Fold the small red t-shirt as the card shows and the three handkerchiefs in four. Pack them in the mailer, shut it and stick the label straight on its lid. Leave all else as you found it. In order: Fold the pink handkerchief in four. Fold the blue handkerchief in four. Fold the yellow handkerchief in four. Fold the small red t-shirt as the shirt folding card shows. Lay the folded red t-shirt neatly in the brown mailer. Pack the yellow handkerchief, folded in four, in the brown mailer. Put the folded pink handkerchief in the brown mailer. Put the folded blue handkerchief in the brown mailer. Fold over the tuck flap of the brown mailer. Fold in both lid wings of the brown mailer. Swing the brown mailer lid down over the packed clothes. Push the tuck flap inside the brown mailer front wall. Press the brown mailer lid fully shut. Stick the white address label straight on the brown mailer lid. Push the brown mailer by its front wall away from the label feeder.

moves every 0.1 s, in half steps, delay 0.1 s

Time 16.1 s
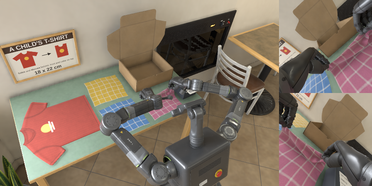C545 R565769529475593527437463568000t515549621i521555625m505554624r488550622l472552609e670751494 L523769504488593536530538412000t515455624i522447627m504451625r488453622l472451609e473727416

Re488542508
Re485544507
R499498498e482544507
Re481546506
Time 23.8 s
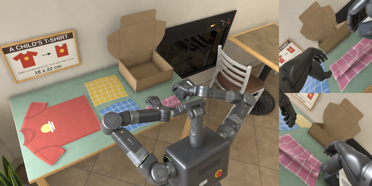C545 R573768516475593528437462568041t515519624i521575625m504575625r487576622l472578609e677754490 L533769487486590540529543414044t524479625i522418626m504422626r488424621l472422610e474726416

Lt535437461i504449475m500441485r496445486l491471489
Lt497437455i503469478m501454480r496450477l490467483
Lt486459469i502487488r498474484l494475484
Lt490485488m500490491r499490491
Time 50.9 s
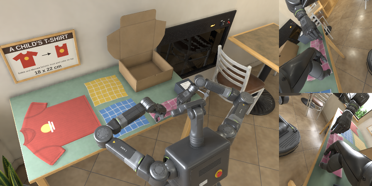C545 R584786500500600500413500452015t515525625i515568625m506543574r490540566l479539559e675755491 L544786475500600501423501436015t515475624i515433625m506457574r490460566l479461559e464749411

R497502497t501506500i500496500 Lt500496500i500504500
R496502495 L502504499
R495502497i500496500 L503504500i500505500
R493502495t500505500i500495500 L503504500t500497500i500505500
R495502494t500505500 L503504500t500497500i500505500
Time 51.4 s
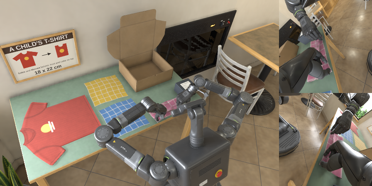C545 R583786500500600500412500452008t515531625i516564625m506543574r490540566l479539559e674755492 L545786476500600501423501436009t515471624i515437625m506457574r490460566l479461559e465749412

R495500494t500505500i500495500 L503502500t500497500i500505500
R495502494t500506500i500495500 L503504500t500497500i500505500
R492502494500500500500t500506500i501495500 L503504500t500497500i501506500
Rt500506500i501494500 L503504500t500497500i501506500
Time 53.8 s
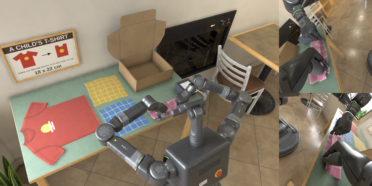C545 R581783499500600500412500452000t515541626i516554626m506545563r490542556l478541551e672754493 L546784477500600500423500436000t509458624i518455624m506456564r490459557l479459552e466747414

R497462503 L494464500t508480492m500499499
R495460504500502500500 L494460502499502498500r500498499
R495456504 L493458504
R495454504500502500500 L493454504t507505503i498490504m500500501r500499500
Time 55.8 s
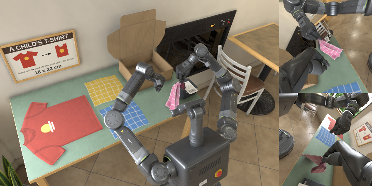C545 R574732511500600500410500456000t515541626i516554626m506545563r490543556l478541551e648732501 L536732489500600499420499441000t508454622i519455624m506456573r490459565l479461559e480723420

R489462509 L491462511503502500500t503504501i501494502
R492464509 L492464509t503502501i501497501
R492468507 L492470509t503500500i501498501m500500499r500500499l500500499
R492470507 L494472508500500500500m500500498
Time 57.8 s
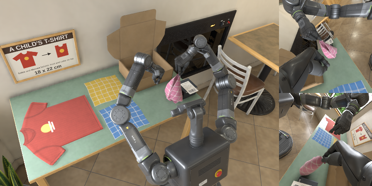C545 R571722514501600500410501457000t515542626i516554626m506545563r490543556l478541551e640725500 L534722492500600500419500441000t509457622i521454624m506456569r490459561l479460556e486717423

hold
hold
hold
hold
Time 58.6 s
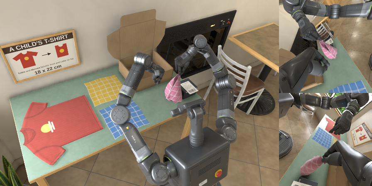C545 R571722514501600500410501457000t515542626i516554626m506545563r490543556l478541551e640725500 L534722492500600500419500441000t510456622i521452625m506456569r490459561l479460556e486717423

Lm500500499
hold
hold
hold
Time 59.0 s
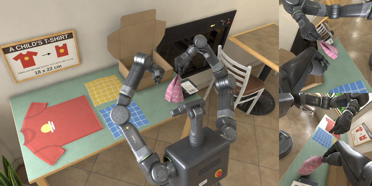C545 R571722514501600500410501457000t515542626i516554626m506545563r490543556l478541551e640725500 L534722492500600500419500441000t510455622i521452625m506456568r490459561l479460556e486717423

Lr500499499
Li500501500l500500499
hold
hold
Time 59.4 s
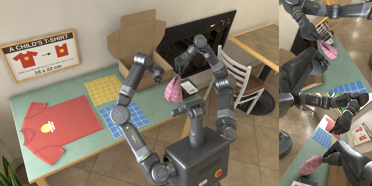C545 R571722514501600500410501457000t515542626i516554626m506545563r490543556l478541551e640725500 L534722492500600500419500441000t510456622i521453625m506456568r490459560l478460555e486717423

Li500499500r500500501l501500500
Lm500500501l501500501
hold
hold
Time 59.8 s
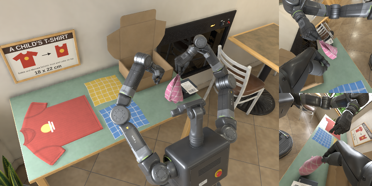C545 R571722514501600500410501457000t515542626i516554626m506545563r490543556l478541551e640725500 L534722492500600500419500441000t510456622i521454624m506456569r490459561l479460555e486717423

hold
hold
Li500497501
hold
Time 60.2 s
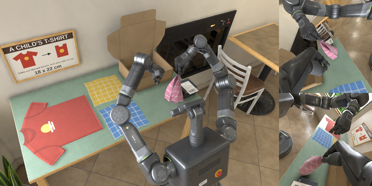C545 R571722514501600500410501457000t515542626i516554626m506545563r490543556l478541551e640725500 L534722492500600500419500441000t510456622i521454624m506456569r490459561l479460556e486717423

hold
hold
Lt502500500
hold
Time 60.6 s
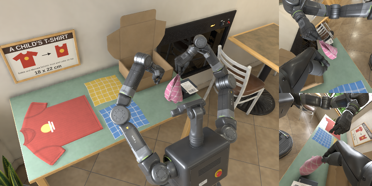C545 R571722514501600500410501457000t515542626i516554626m506545563r490543556l478541551e640725500 L534722492500600500419500441000t510456622i521453624m506456569r490459561l479460556e486717423

hold
Lt502499500
hold
hold
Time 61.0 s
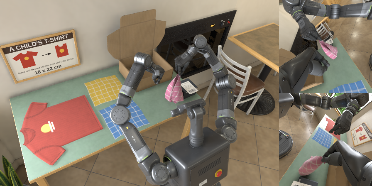C545 R571722514501600500410501457000t515542626i516554626m506545563r490543556l478541551e640725500 L534722492500600500419500441000t509456622i521453624m506456569r490459561l479460556e486717423

hold
hold
hold
hold
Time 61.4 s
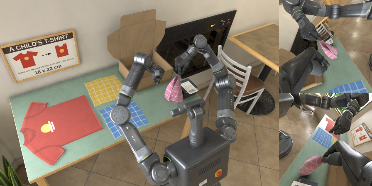C545 R571722514501600500410501457000t515542626i516554626m506545563r490543556l478541551e640725500 L534722492500600500419500441000t510456622i521453624m506456569r490459561l479460556e486717423

hold
hold
hold
Li501498501
hold
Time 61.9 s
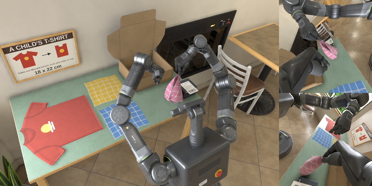C545 R571722514501600500410501457000t515542626i516554626m506545563r490543556l478541551e640725500 L534722492500600500419500441000t510456622i521453624m506456569r490459561l479460556e486717423

hold
Li500501500
Lm500500499
Lt502499500
Lt502500500i500499500
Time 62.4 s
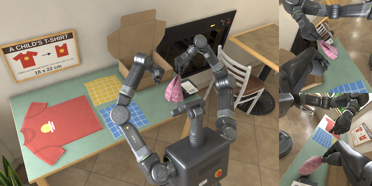C545 R571722514501600500410501457000t515542626i516554626m506545563r490543556l478541551e640725500 L534722492500600500419500441000t510456622i521454624m506456568r490459561l479460556e486717423

Lm500500501
hold
Lt502499500i500498501
hold
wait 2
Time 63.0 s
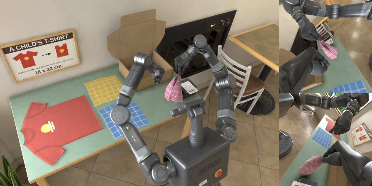C545 R571722514501600500410501457000t515542626i516554626m506545563r490543556l478541551e640725500 L534722492500600500419500441000t510456622i521452625m506456569r490459561l479460556e486717423

Lt502499500
Lt501503502i499495502m500500502
Lt499515503i499479504m499503515r500505507l500500502
Lt498536504i503459504m498482543r499497536l502504519
Lt503543502i503451499m498450551r496466557l499489544
Lt504541497i502465496m499439535r494435549l494454548
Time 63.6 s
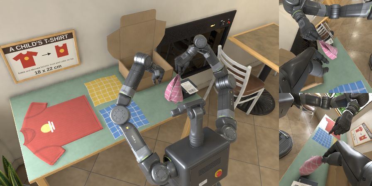C545 R571722514501600500410501457000t515542626i516554626m506545563r490543556l478541551e640725500 L534722492500600500419500441027t509480626i522424630m505451602r493462586l481464568e486717423

Lt504525496i500483497r497444523l490436526
Li499491497m500481501r501466502l493448501
Lt501505499m500493500r502487498l499478494
Ll501492496
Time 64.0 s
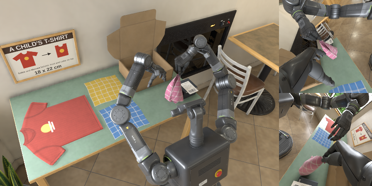C545 R571722514501600500410501457000t515542626i516554626m506545563r490543556l478541551e640725500 L534722492500600500419500441096t513512623i523396625m504396626r486398623l471400605e486717423

Lt501499500i499500500m500500499r501498499l501498499
L495502494497496497500m500501500
L491506492498488494500t501497501i499503501m500502500r500502500l500501501
L488510492496484493500i499502501
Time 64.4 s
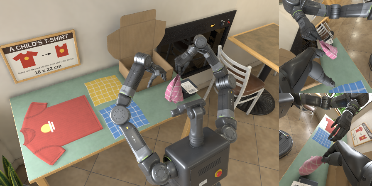C545 R572722514501600500410501457000t515542626i516554626m506545563r490543556l478541551e640725500 L534723492501600499420500439096t514511623i522395624m504395625r487394622l472396603e484718422

L486512491496482493500t501497501i499503501m500503500r500503500l500502501
L486514491495480491500
L486514491495478488500t500496501i500503500l500499500e473510481
L489516491495478488500t500496501i500501500r500503500l500502501
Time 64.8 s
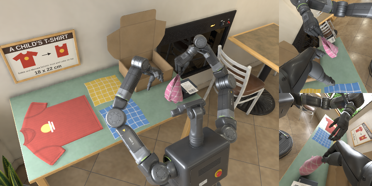C545 R571722514501600500410501457000t515542626i516554626m506545563r490543556l478541551e640725500 L531726491508600496430503429095t515508624i521399625m504398625r487398622l472399604e479721418

L489518491494476490500t500491502i500503501m500502500r500505500l500505502
L488522492492474488500t500497500i500504500m500505500r500504500l500501501
L489522494494472487500t500498500i500503500m500501500r500504500l500501501
L492524494494472487500t500504499i500499499m500501500r500501500l500501500
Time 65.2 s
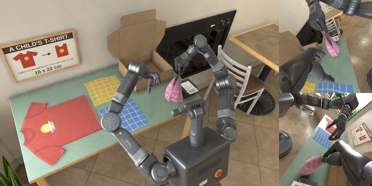C545 R571722514501600500410501457000t515542626i516554626m506545563r490543556l478541551e640725500 L529731489518598494445504417084t515502625i521403626m504401625r487402622l473403606e473724414

L492526494491470487500t500498499i500503499m500505500r500505500l500504502
L492526494491470487500m500505500r500505500l500501501
L495526494493468485500t500495500i500505500m500505500r500505500l500504502
L496528495493468485500t500495500i500506500m500505500r500505500e480512477
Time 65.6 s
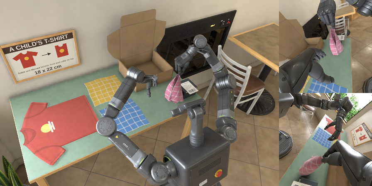C545 R571722514501600500410501457000t515542626i516554626m506545563r490543556l478541551e640725500 L528736489529596493465504406079t515500624i521406625m504406625r487408622l473406607e468727409

L496530495493468485500t500495500i500506500m500505500r500505500l500505501e482508476
L497530497494468484500t500496500i500506500m500505500r500505500l500504501e483508478
L497532497494468484500t500496500i500506500m500505500r500505500l500505500
L500532500498470483500t500496500i500506500m500505500r500505500l500504500
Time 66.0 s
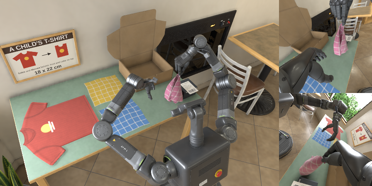C545 R571722514501600500410501457000t515542626i516554626m506545563r490543556l478541551e640725500 L528743489541591497489501401067t515495624i521414625m504412625r487414622l473412609e464729404

L507532502503470482500t500494500i500506500m500505500r500505500l500504500
L515532505504472480500i501505500m500505500r500505500l500504500
L521532509506472479500t500494500i501505500m500505500r500505500l500505500
L526534512504474480500i500505500m500505500r500505500l500505500
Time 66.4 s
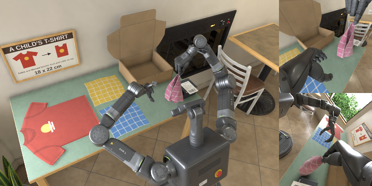C545 R571722514501600500410501457000t515542626i516554626m506545563r490543556l478541551e640725500 L530750490553585508510503401055t515489624i521421625m504418625r487420622l473418609e461733401

L529534515504474480500t500494500i500505500m500505500r500505500l500505500
L533532519506474482500i500504500m500505500r500505500l500504500
L534530518504476483500t500496500i500504500m500505500r500505500l500505500e508508522
L536528517504478483500t500496500i500504500m500505500e512508526
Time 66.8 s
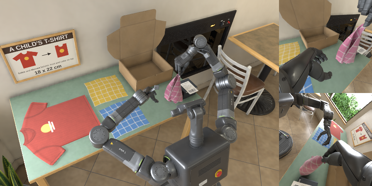C545 R571722514501600500410501457000t515542626i516554626m506545563r490543556l478541551e640725500 L537758495561576522530503405042t515483624i521427625m504424625r488426622l473424609e462735403

L534526518502480485500t500496500i500504500m500505500r500504500l500504500
L533524516504480486500t500495500m500505500
L530524516502482487500t500495500i500503500m500505500r500503500l500503500
L529520515502484487500t500495500r500502500
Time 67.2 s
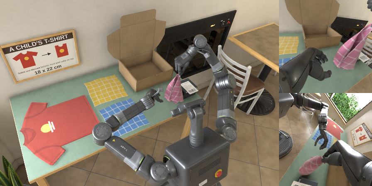C545 R571722514501600500410501457000t515542626i516554626m506545563r490543556l478541551e640725500 L545763499565569533543502410032t515478625i521431625m505431625r488431622l472429609e465739410

L525516513504486489500t500496499m500501500
L515508505503492495500t500490498i500505499m500503499
Lt500499500i500499500m499500500
Lt500495499i500502499m500502499
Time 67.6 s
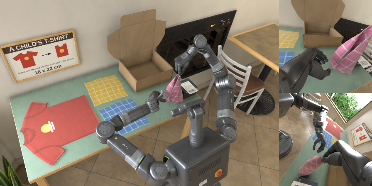C545 R571722514501600500410501457000t515542626i516554626m506545563r490543556l478541551e640725500 L549766502566564539550500414020t515470623i521435625m504434625r488432622l472430609e467742414

Lt500504501i500498501m500499501
Lt500503501
hold
L499498498
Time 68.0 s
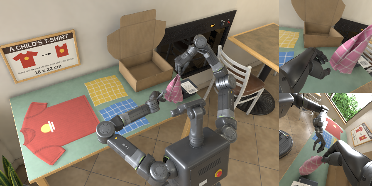C545 R571722514501600500410501457000t515542626i516554626m506545563r490543556l478541551e640725500 L549766502566564539550500414024t515473624i521433626m504433626r488432622l472430609e467742414

hold
hold
L500498497
hold
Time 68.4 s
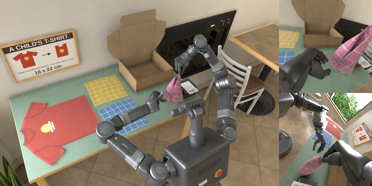C545 R571722514501600500410501457000t515542626i516554626m506545563r490543556l478541551e640725500 L549766502566564539550500414025t515473625i521433626m504433626r488432622l472430609e467742414

hold
hold
hold
L504500499
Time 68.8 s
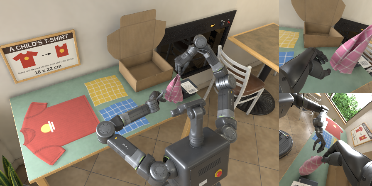C545 R571722514501600500410501457000t515542626i516554626m506545563r490543556l478541551e640725500 L549766502566564539550500414025t515473625i521433626m504433626r488432622l472430609e467742414

L508502501i500501500r500501500
L511506504
L514506504
L515508505500498500500e514498517
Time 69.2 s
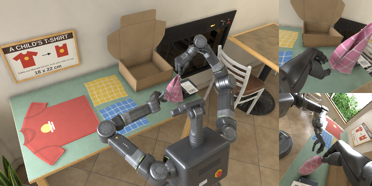C545 R571722514501600500410501457000t515542626i516554626m506545563r490543556l478541551e640725500 L551768503566564539550500414025t515473625i521434626m504433626r488433622l472430609e468743416

L517508507t500499500m500501500l500501500
L518506506
L518508506
L515508505
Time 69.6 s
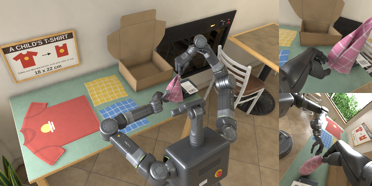C545 R571722514501600500410501457000t515542626i516554626m506545563r490543556l478541551e640725500 L555770505566564539551500414024t515473625i521434626m504434626r488433622l472431609e471744420

L514506504
L513504502
L510504502
L506502500
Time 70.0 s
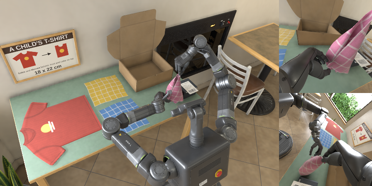C545 R572722514501600500410501457000t515542626i516554626m506545563r490543556l478541551e640725500 L558772506566564539551500414024t515473625i521434626m504434626r488433622l472431609e473745422

hold
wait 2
L500498500
L503498500
L506498500
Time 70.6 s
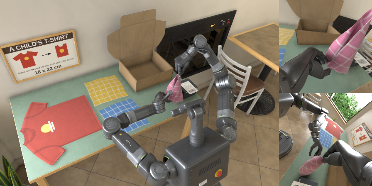C545 R571722514501600500410501457000t515542626i516554626m506545563r490543556l478541551e640725500 L558772507566564539551500414024t515473625i521434626m504434626r488433622l472431609e474745423

L507496502
L505496503
L504498502
L502498499
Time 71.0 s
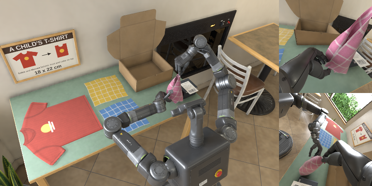C545 R571722514501600500410501457000t515542626i516554626m506545563r490543556l478541551e640725500 L559772508566564539551500414024t515473625i521434626m504434626r488433622l472431609e475745424

hold
Lt500497500i500504500m500504500r500503500l500503500
Lt500494500i500506500m500506500r500505500l500505500
Li500506500m500506500r500505500l500505500
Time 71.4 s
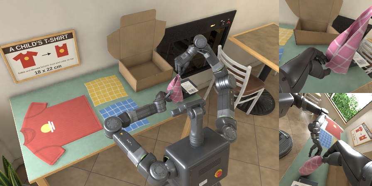C545 R571722514501600500410501457000t515542626i516554626m506545563r490543556l478541551e640725500 L560772508566564539551500414018t515470625i521437626m504437626r488436622l472434609e475745424

Lt500495500i500506500m500506500r500505500l500505500
Lt500495500i500506500m500506500r500505500l500505500
Lt500495500i500506500m500506500r500505500l500505500
Lt500495500i500507500m500506500r500505500l500506500
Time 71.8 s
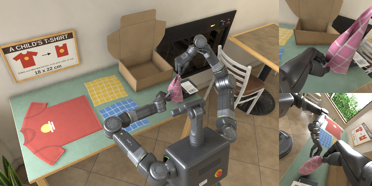C545 R571722514501600500410501457000t515542626i516554626m506545563r490543556l478541551e640725500 L560772508566564539551500414004t515464625i521444626m504445626r488442622l472440609e475745424

Lt500495499i500507499m500506499r500505500l500506500
Lt500495500i500507498m500506499r500505500l501506500
Lt500493499m500505499r500505500l501506500
Lt500495499i499503499m500501499r500506500l501505500
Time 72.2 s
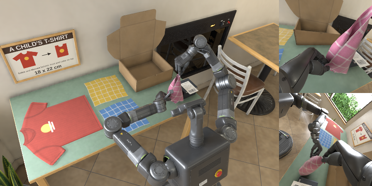C545 R571722514501600500410501457000t515542626i516554626m506545563r490543556l478541551e640725500 L560772508566564539551500414000t515462626i522449626m504451626r488448622l472448610e475745424

Lt502485495i499509497m500504498
Lt503475489i498515494m500506496
Lt504469485i498519492m501509496
Li497518492
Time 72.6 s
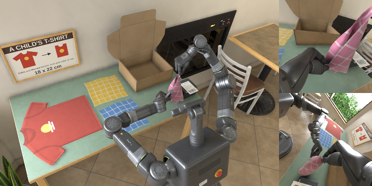C545 R571722514501600500410501457000t515542626i516554626m506545563r490543556l478541551e640725500 L560772508566564539551500414000t513459624i522450626m504451625r488453622l473451609e475745424

hold
hold
hold
hold
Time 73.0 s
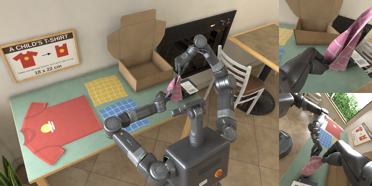C545 R571722514501600500410501457000t515542626i516554626m506545563r490543556l478541551e640725500 L560772508566564539551500414000t513459624i521449626m505451626r488453622l473451609e475745424

hold
hold
hold
hold
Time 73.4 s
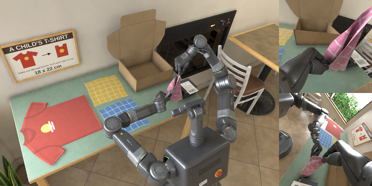C545 R571722514501600500410501457000t515542626i516554626m506545563r490543556l478541551e640725500 L560772508566564539551500414000t513459624i521449626m505451626r488453622l473451609e475745424

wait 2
L493492492498500501500
L485488486495500504500
L480484486495500507500
R500496497 L478484484495500510500e493470485
